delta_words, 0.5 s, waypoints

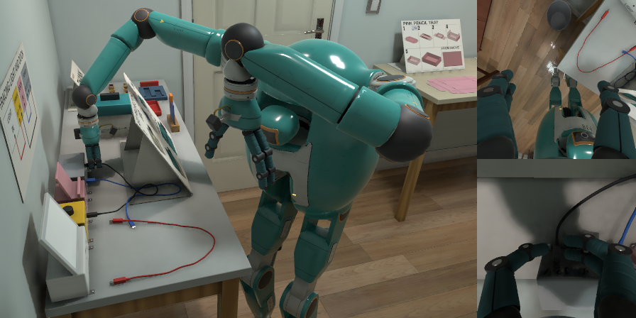R -442 723 1171, 0 100 0, 35 0 -94, 20, tips 0 -19 129, 12 18 130, -12 18 130. L 13 423 698, 0 100 0, -76 0 66, 126, tips 0 75 145, 12 -74 147, -12 -74 147. Base. Camera 757, 2 51 86, 100 -4 0

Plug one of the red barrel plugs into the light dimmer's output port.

R right 36 up 42 near 32 cw 1t500500500i500500500m500500500 L right 0 B500500500
